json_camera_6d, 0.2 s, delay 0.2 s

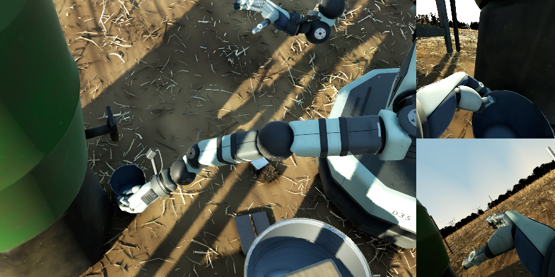R 103 -323 1148, -90 32 -30, -41 -86 31, 81, tips 13 -10 103, 18 89 104, 3 90 105, -11 90 102. L -241 166 1214, -73 9 67, 42 -73 55, 0, tips 14 -33 104, 18 -42 105, 6 -41 105, -11 -38 102. Camera 1194, 2 -59 -81
{"right": {"position": [0.103, -0.323, 1.148], "rotation": [0.157, -0.402, -0.902, -0.413, -0.857, 0.310], "gripper": 0.081, "thumb": [0.013, -0.010, 0.103], "index": [0.018, 0.089, 0.104], "middle": [0.003, 0.090, 0.105], "ring": [-0.011, 0.090, 0.102]}, "left": {"position": [-0.241, 0.166, 1.214], "rotation": [-0.537, -0.681, -0.497, 0.415, -0.727, 0.547], "gripper": 0.000, "thumb": [0.014, -0.033, 0.104], "index": [0.018, -0.042, 0.105], "middle": [0.006, -0.041, 0.105], "ring": [-0.011, -0.038, 0.102]}}

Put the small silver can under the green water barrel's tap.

{"right": {"position": [0.103, -0.323, 1.148], "rotation": [0.159, -0.402, -0.902, -0.412, -0.857, 0.310], "gripper": 0.081, "thumb": [0.013, -0.010, 0.103], "index": [0.018, 0.089, 0.104], "middle": [0.003, 0.090, 0.105], "ring": [-0.011, 0.090, 0.102]}, "left": {"position": [-0.241, 0.168, 1.217], "rotation": [-0.537, -0.682, -0.497, 0.417, -0.726, 0.547], "gripper": 0.000, "thumb": [0.018, -0.065, 0.085], "index": [0.016, -0.021, 0.094], "middle": [0.004, -0.032, 0.100], "ring": [-0.009, -0.034, 0.100]}}
